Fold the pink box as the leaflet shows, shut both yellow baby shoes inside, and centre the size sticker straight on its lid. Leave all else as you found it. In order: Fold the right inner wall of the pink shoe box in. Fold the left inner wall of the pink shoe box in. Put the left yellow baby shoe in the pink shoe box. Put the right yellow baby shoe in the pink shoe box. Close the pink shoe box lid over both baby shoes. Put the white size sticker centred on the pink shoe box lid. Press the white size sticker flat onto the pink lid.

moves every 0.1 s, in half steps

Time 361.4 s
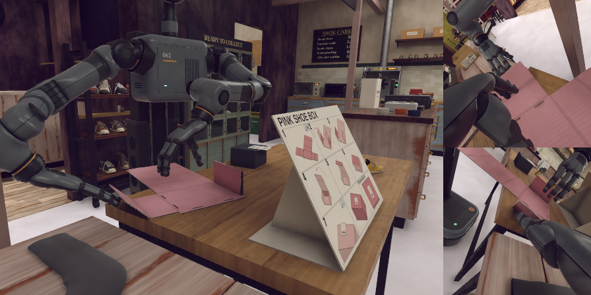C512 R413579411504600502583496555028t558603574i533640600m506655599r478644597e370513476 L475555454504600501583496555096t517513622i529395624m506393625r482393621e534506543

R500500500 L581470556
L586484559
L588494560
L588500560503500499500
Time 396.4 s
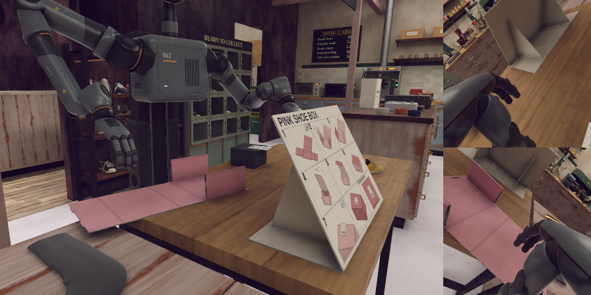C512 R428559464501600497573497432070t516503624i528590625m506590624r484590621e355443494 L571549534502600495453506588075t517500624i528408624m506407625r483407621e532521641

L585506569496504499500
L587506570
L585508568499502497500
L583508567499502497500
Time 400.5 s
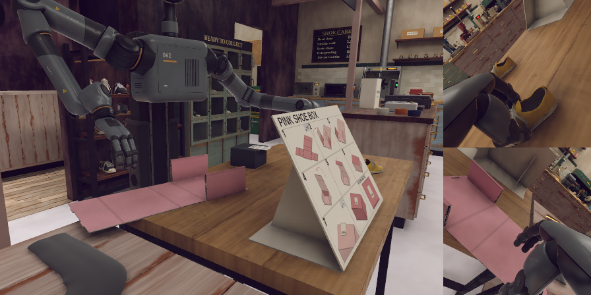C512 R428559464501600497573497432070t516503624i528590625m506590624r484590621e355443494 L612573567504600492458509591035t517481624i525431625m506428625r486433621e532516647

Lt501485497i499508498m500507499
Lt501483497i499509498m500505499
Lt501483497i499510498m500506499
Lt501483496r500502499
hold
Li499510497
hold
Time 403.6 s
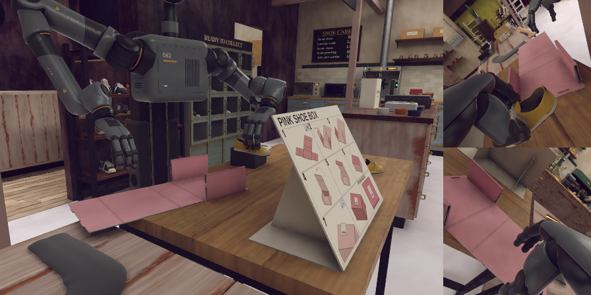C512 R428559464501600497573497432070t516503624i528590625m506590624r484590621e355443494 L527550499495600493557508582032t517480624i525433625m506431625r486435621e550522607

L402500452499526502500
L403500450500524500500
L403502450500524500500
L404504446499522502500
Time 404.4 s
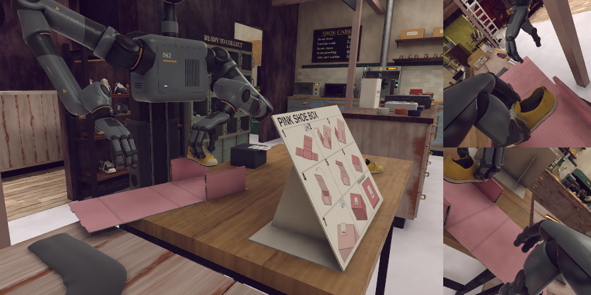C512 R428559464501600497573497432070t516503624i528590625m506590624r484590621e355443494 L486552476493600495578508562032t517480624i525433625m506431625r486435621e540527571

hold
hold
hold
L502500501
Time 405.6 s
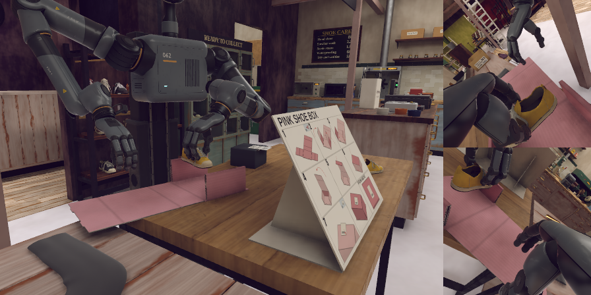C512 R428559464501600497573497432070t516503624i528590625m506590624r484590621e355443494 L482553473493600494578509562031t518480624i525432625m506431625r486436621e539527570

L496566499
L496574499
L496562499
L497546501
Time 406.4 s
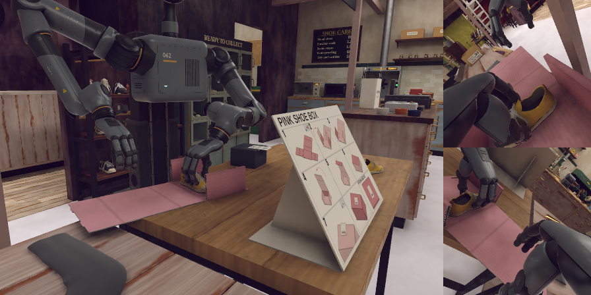C512 R428559464501600497573497432070t516503624i528590625m506590624r484590621e355443494 L481572472493600494578509562032t518480624i525432625m506431625r486436621e534532572

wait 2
L502506501
Lt500487497i500507498m500505498
L502508501t500496500i500503500m500502500
Lt500501500i500499500m500499500r500499500
Lt500501500i500499500m500498500r500498500
Lt500501500i500498500m500498500r500497500
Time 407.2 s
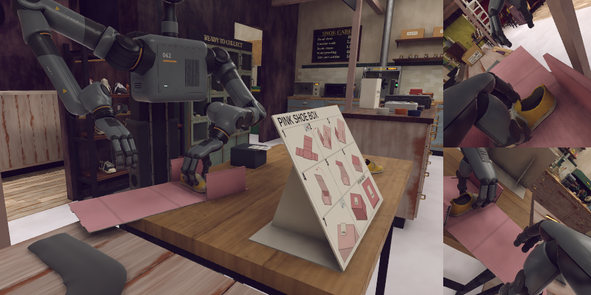C512 R428559464501600497573497432070t516503624i528590625m506590624r484590621e355443494 L481573472493600494578509562035t518482624i526430625m506430625r486435620e534532572

Lt500502500i500498500m500497500r500497500
Lt500505500i501493500m500493500r499493500
Lt499511500i501488500m500487500r498482500
L500494500t499514500i502484500m500485500r498482501
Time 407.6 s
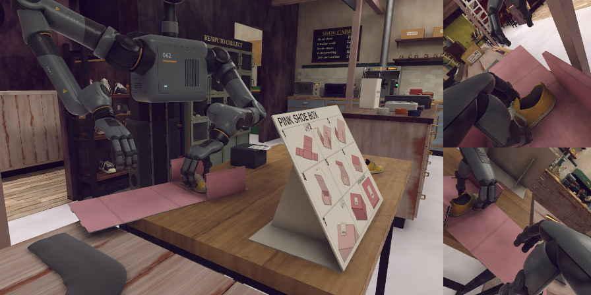C512 R428559464501600497573497432070t516503624i528590625m506590624r484590621e355443494 L481574472493600494578509562047t518487624i526423625m506422625r485426621e534532573

L500466500t499514500i502484500m500485500r498480500
L502436501t499508500
L507424504r499494500
L513428511
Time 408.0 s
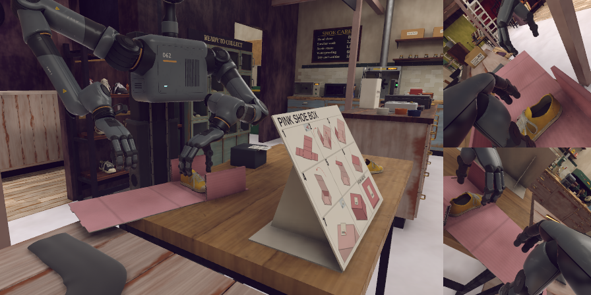C512 R428559464501600497573497432070t516503624i528590625m506590624r484590621e355443494 L482562473493600494578509562075t517500624i528408625m506408625r483407621e537529572

L533444528
L555460545
L572472557
L583480561
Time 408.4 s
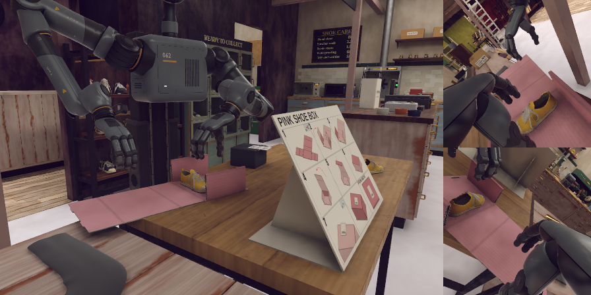C512 R428559464501600497573497432070t516503624i528590625m506590624r484590621e355443494 L492553481493600494578509562075t517500624i528408625m506407625r483407621e544526580

L590488559502490501500
L592494553502476501500
L595498550500472500500e508496585
L596498548500470500500
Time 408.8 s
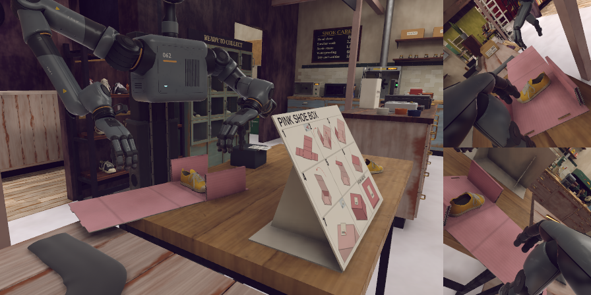C512 R428559464501600497573497432070t516503624i528590625m506590624r484590621e355443494 L512551493493599492569510572075t517500624i528408625m506407625r483407621e549524598

L597500546500470500500
L597500546500472500500
L597500546500472500500
L597498546501470498500
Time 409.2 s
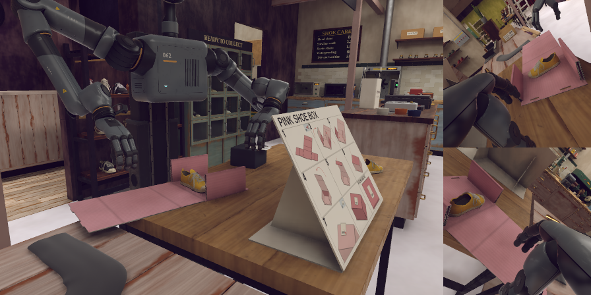C512 R428559464501600497573497432070t516503624i528590625m506590624r484590621e355443494 L533550502495599490551511585075t517500624i528408625m506407625r483407621e549521614

L597498544501470498500
L597500544500470500500
L597500544500470500500
L598500542498470499500
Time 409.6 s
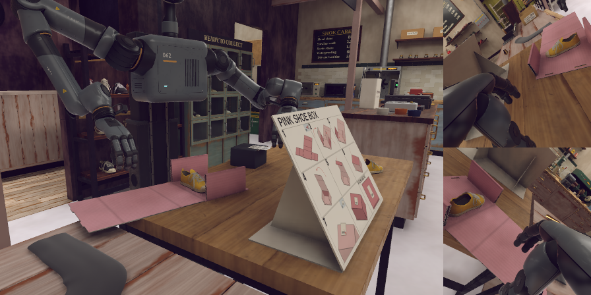C512 R428559464501600497573497432070t516503624i528590625m506590624r484590621e355443494 L554550511497599489531511594075t517500624i528408625m506407625r483407621e548516626

L600502534498470499500
L603504527501470498500
L605504519501468498500
L605506513498468499500
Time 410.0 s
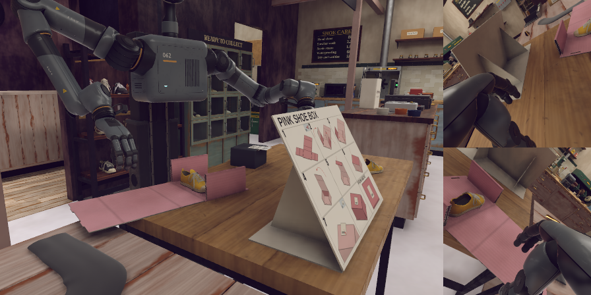C512 R428559464501600497573497432070t516503624i528590625m506590624r484590621e355443494 L577551517500599488508512599075t517500624i528408625m506407625r483407621e548514630

L604506510498468499500
L606506511501468498500
L606504511501468498500
L605506513498468499500
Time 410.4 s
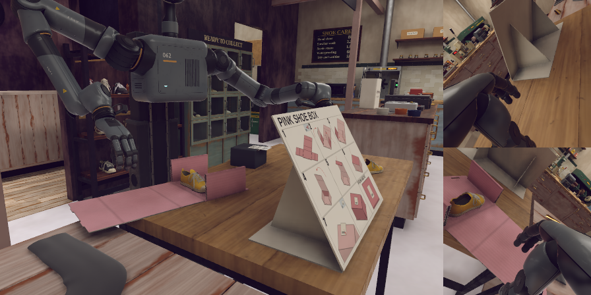C512 R428559464501600497573497432070t516503624i528590625m506590624r484590621e355443494 L600552519502599488485513598075t517500624i528408625m506407625r483407621e550514626

L605508513498468499500
L606508511499468497500
L604510510499470497500
L602518510499472497500
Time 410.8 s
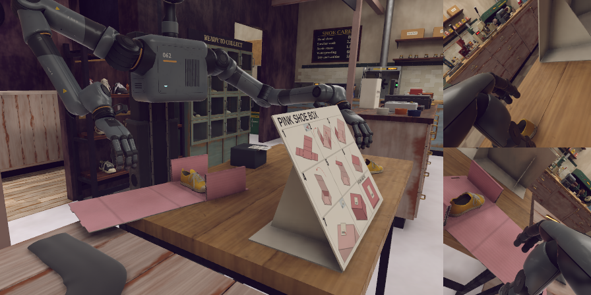C512 R428559464501600497573497432070t516503624i528590625m506590624r484590621e355443494 L623554522505599487462514592075t517500624i528408625m506407625r483407621e553514618

L598530510501482498500
L589538510
L555528505
hold
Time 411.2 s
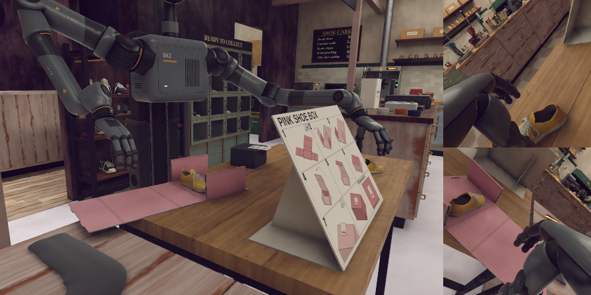C512 R428559464501600497573497432070t516503624i528590625m506590624r484590621e355443494 L640560524506599487455514588075t517500624i528408625m506407625r483407621e557512606

L500500500
hold
L500502500t500499500i500502500m500503500r500502500
L501518496t500497500i500504500m500505500r500504500
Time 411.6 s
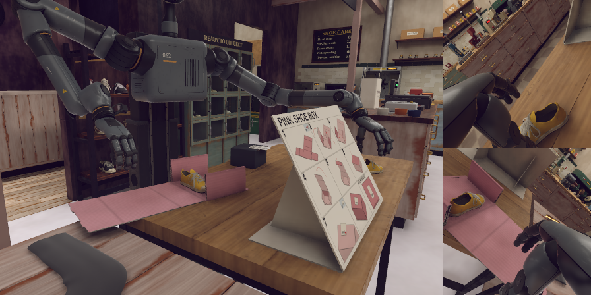C512 R427559464501600497573497432070t516503624i528590625m506590624r484590621e355443494 L640560524507599488455514588075t517500624i528408625m506407625r483407621e557512606

L502536494m500504500r500504500
L500542494500502500500t500497500i500503500r500503500
L499540496t500499500i500499500
L501540496t500495500i500503500m500502500
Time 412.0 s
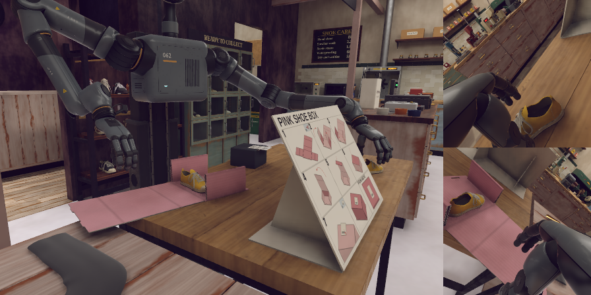C512 R428559464501600497573497432070t516503624i528590625m506590624r484590621e355443494 L641568522506599488456514589068t517497624i527412625m506412625r484411621e556514602

L501538498500502500500t500500499i500501500m500501500
L501524498t500497500i500502500m500501500
L501508498t500501500i500499500m500499500
hold
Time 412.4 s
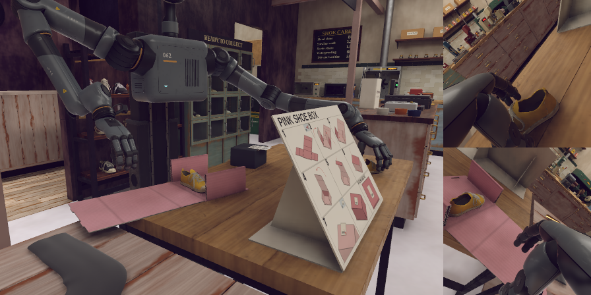C512 R428559464501600497573497432070t516503624i528590625m506590624r484590621e355443494 L641574522506599487457514589065t517494624i527413625m506413625r484412621e556515599

hold
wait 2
Lt500499500
L501498503
hold
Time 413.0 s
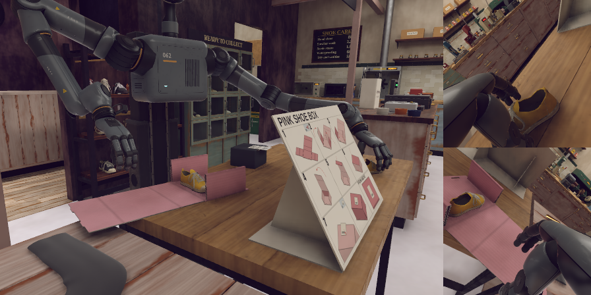C512 R428559464501600497573497432070t516503624i528590625m506590624r484590621e355443494 L641573522506599488457514589066t517495624i527412625m506412625r484412621e556515599

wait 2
Lt500496500i500504500m500505500r500505500
hold
Lt500496500i500504500m500505500r500505500
Lt500496500i500504500m500505500r500505500
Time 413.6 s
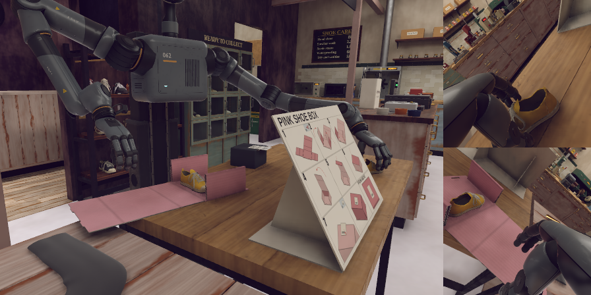C512 R428559464501600497573497432070t516503624i528590625m506590624r484590621e355443494 L641573522506599488457514589058t517491624i527416625m506416625r484416621e556515599

Lt500496500i500504500m500505500r500505500
Lt500496500i500504500m500505500r500505500
Lt500496500i500505500m500505500r500505500
Lt500496500i500505500m500505500r500505500
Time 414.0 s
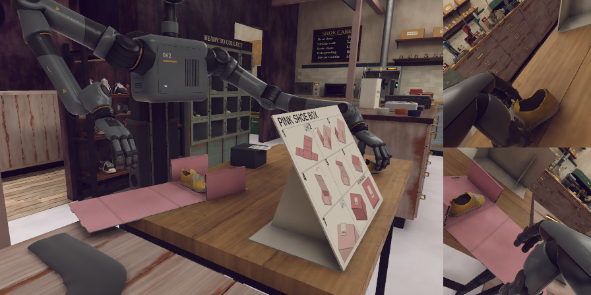C512 R428559464501600497573497432070t516503624i528590625m506590624r484590621e355443494 L641573522506599488457514589048t517487624i526421625m506422625r485422621e556515599

Lt500496500i500505500m500505500r500505500
Lt500496500i499506500m500505500r500505500
Lt500496500i499506500m500505500r500505500
Lt500496500i499506500m500506500r500505500
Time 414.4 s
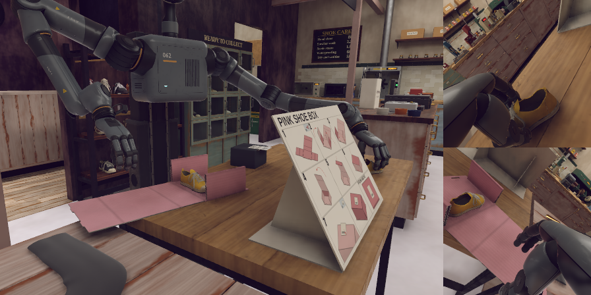C512 R428559464501600497573497432070t516503624i528590625m506590624r484590621e355443494 L641573522506599488457514589037t517482624i526428625m506428625r485428621e556515599

Lt500495500i499506500m500503500r500505500
Lt500498500i499506500m500500499r500505500
Lt500496499i500503499m500502499r501506500
Lt501490498i500505498m500505498
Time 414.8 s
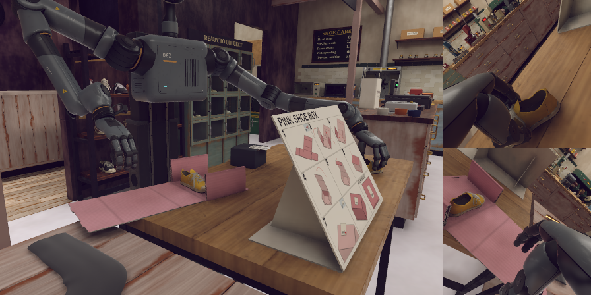C512 R428559464501600497573497432070t516503624i528590625m506590624r484590621e355443494 L641573522506599487457514589035t517482624i525432625m506430625r486434621e556515599

Lt501484497i499507498m500506499r500502499
Lr500503499
Li499508498
Lr500502499
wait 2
L494474500
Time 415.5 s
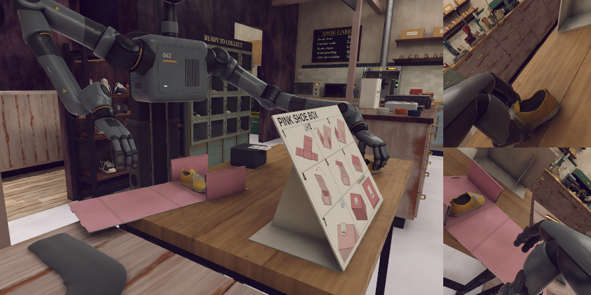C512 R428559464501600497573497432070t516503624i528590625m506590624r484590621e355443494 L641573522506599488457514589032t517481624i525432625m506431625r486435621e556515599

L484448499500502500500
L459436497498510499500
L434438497497520501500t501482496i499508498m500506498r500501500
L415440496499526502500
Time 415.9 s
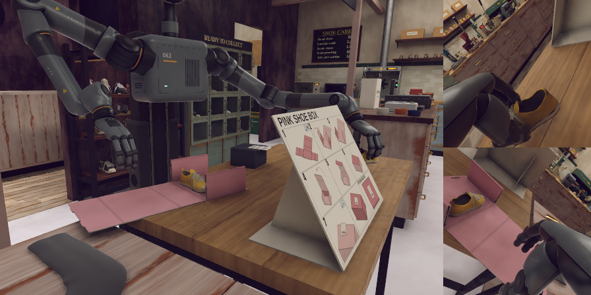C512 R428559464501600497573497432070t516503624i528590625m506590624r484590621e355443494 L633562522506599486464515592032t517481624i525432625m506431625r486436621e555515609

L407442495500528500500
L402454491499528502500t502483497
L399466488501530503500
L396480483501532503500
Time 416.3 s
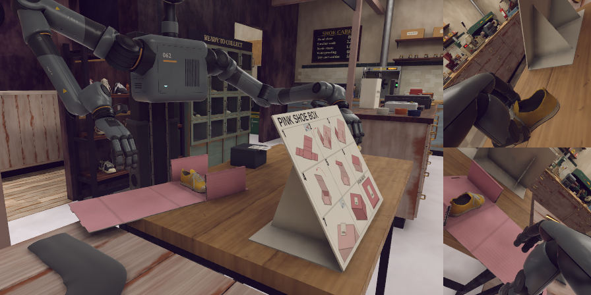C512 R428559464501600497573497432070t516503624i528590625m506590624r484590621e355443494 L612551521503599486483514598032t517480624i525432625m506431625r486435621e552514621

L393492480499532502500
L391496480499532502500
L391496480499532502500
L389496479499532502500
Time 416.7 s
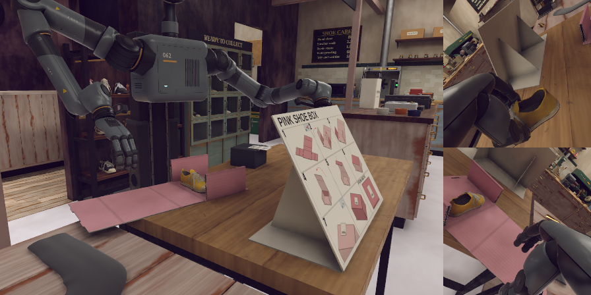C512 R428559464501600497573497432070t516503624i528590625m506590624r484590621e355443494 L589550517500599486506514599032t517480624i525432625m506431625r486435621e550515625

L389498479499534502500
L391498480499532502500
L392498478499532502500
L393498472501530503500
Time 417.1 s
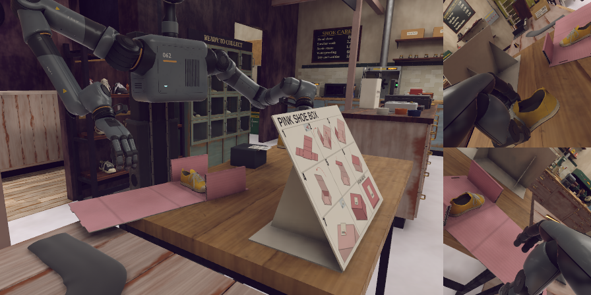C512 R428559464501600497573497432070t516503624i528590625m506590624r484590621e355443494 L565550513496599486529514595032t517480624i525432625m506431625r486435621e548517626

L396500464499528502500
L398502459500528500500
L398504457500526500500
L399504455499524502500
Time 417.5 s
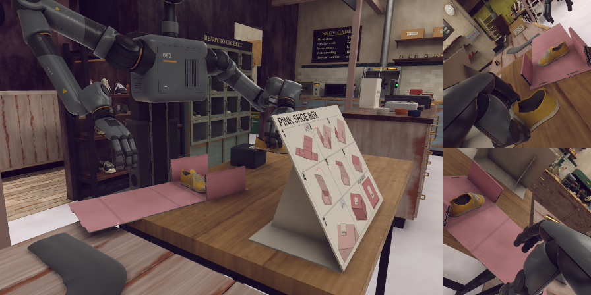C512 R428559464501600497573497432070t516503624i528590625m506590624r484590621e355443494 L543550505494599488548514587032t517480624i525432625m506431625r486435621e549520618

L399506455499526502500
L401504455499526502500
L401504455500524500500
L399506455500524500500
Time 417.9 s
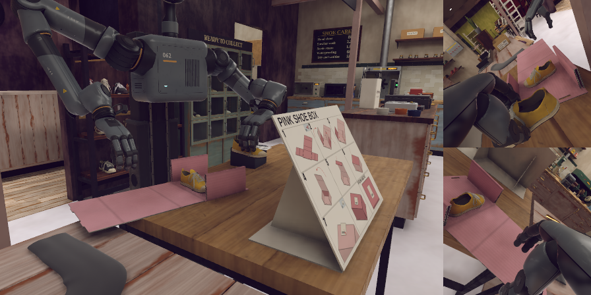C512 R428559464501600497573497432070t516503624i528590625m506590624r484590621e355443494 L521552495491599490563514576032t517480624i525432625m506431625r486435621e549524605

L399506455499526502500
L399504455497526501500
L407502457498524499500
L443502475500514500500
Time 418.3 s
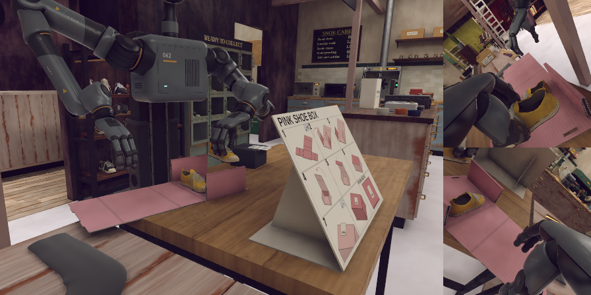C512 R428559464501600497573497432070t516503624i528590625m506590624r484590621e355443494 L499553486489599491577514563032t517480624i525432625m506431625r486435621e546527588

L482500492
L499498502
L503498503497500501500
hold
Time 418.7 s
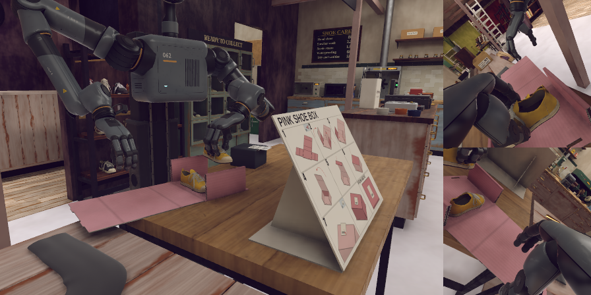C512 R428559464501600497573497432070t516503624i528590625m506590624r484590621e355443494 L497553485489599491578514561032t517480624i525432625m506431625r486435621e545527586

hold
hold
hold
L500534500
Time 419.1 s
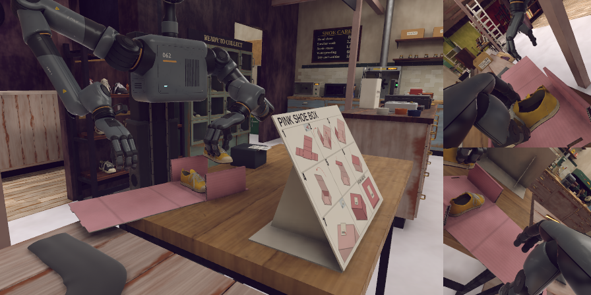C512 R428559464501600497573497432070t516503624i528590625m506590624r484590621e355443494 L497553485489599491578514561032t517480624i525432625m506431625r486435621e545527587

L501566503
L501574503
L501562503
L499546502
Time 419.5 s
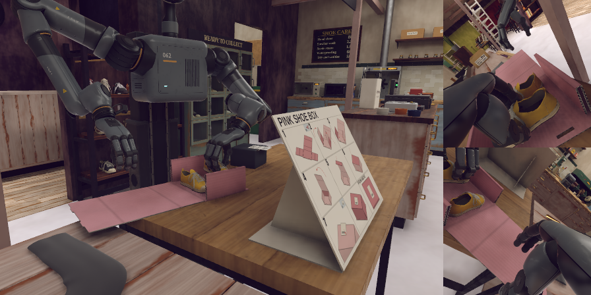C512 R428559464501600497573497432070t516503624i528590625m506590624r484590621e355443494 L497565485489599491578514561032t517480624i525432625m506431625r486435621e542530589

L499532502
L500522500
L500518500
L500512500
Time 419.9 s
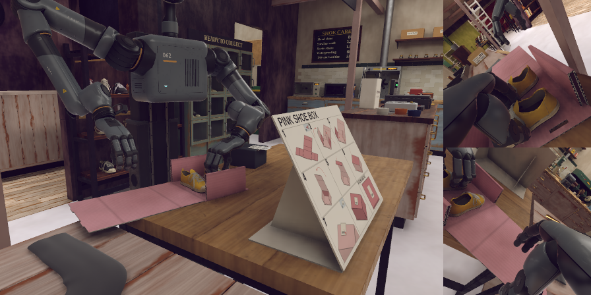C512 R428559464501600497573497432070t516503624i528590625m506590624r484590621e355443494 L497573485489599491578515561032t517480624i525432625m506431625r486435621e541532590

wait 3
Lt501491499i500504499m500503499r500501500
Lt499500500i500501500m500501500r500500501
Lt500501500i500499500m500499500r500499500
Lt500502500i500498500m500498500r500498500
Lt500502500i500498500m500498500r500497500
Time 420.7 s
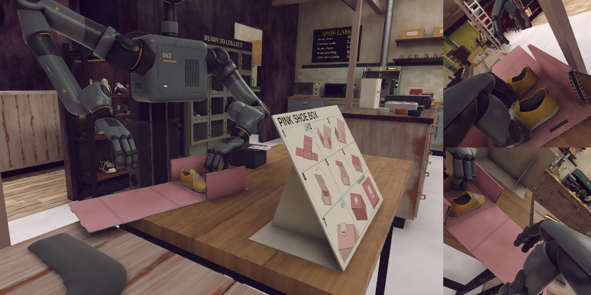C512 R428559464501600497573497432070t516503624i528590625m506590624r484590621e355443494 L497573485489599491578514561035t517482624i526430625m506429625r486435621e541532590

Lt500503500i500497500m500497500r500496500
Lt500508500i501491500m500491500r499489500
Lt500512500i501488500m500489500r499488500
Lr499488500
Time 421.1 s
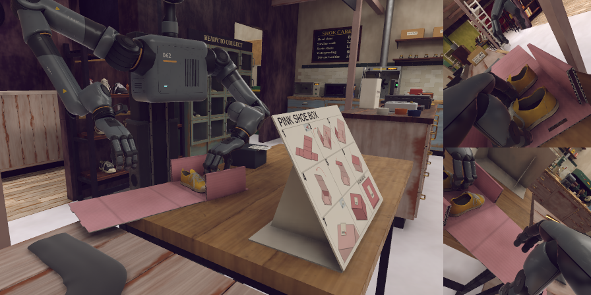C512 R428559464501600497573497432070t516503624i528590625m506590624r484590621e355443494 L497573485489599491578514561046t517487624i526424625m506423625r485427621e541532590

Lt500502500r499492500
Lt500498500
Lt500497500
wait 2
R500498500
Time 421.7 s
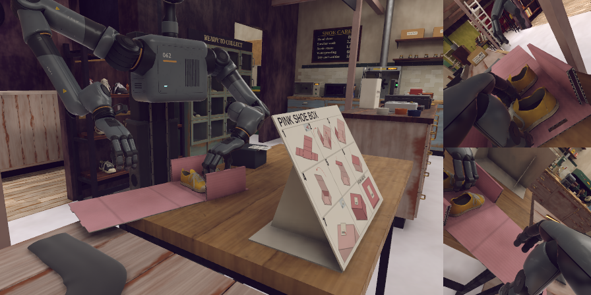C512 R428559464501600497573497432070t516503624i528590625m506590624r484590621e355443494 L497573485489599491578514561056t517490624i527417625m506417625r484417621e541532590

R500494500 L500502500t500499500
R500488500e501488498 Le493494502
R500482500e501482496 Le491486501
R500478500e499478496 Le493480502
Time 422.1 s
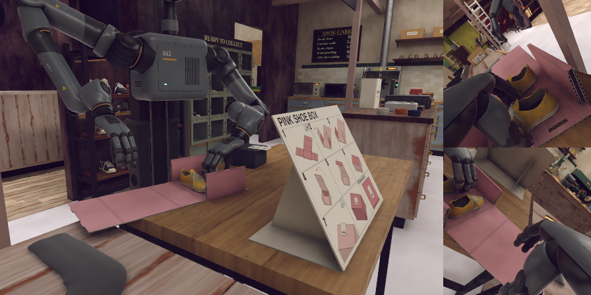C512 R428557464501600497573497432070t516503624i528590625m506590624r484590621e355441494 L497573485489599491578515561056t517490624i527417625m506417625r484417621e540530590

R500474500e501476498 Le493478502
R500470500e501470498 Le493474502
R499466502e501466498 L501502503e491472501
R499462502e501462498 Le491470501
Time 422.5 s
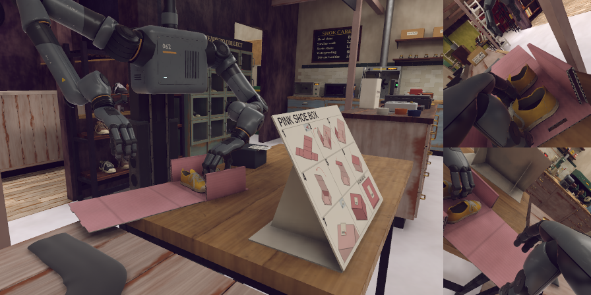C512 R428550464501600497573497432070t516503624i528590625m506590624r484590621e355434494 L497573485489599491578515561056t517490624i527417625m506417625r484417621e538525590

R500460500e500460500 Le490466499
R500458500e500460500 Le490466497
R500456500e500458500 Le490466497
R500456500e500458500 Le489466496
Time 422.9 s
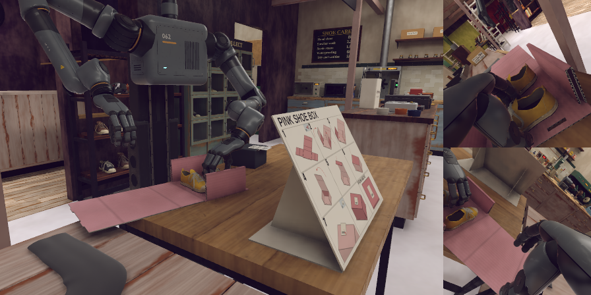C512 R427542464501600497573497432070t516503624i528590625m506590624r484590621e355425494 L497574485488599491578515561056t517490624i527417625m506417625r484417621e536518589

R500458500e500458500 Le489464496
R500458500e501460498 Le489464494
R500460500e501460496 Le489464494
R500464500e501464496 Le489468494
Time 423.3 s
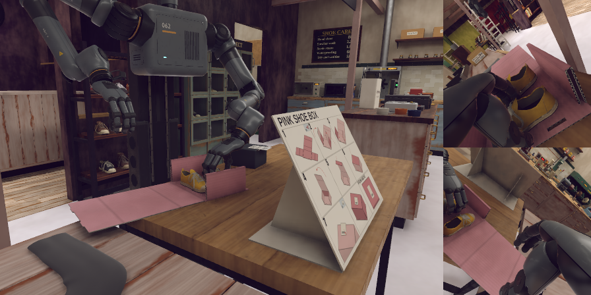C512 R428532464501600497573497432070t516503624i528590625m506590624r484590621e355416494 L497574485488599491578515561056t517490624i527417625m506417625r484417621e534510588

R500468500e501468498 L499498502e491472495
R500472500e500474500 L499498502e493476496
R500476500e500478500 L499498502501498498500e493480496
R500482500e500482500 Le495486496
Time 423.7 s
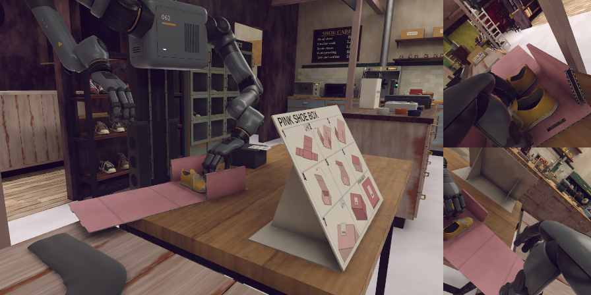C512 R428526464501600497573497432070t516503624i528590625m506590624r484590621e355410494 L497573485488599491578515561056t517490624i527417625m506417625r484417621e532504587

R500488500e500488500 L500500500500500500500
R500492500e502494501
hold
hold
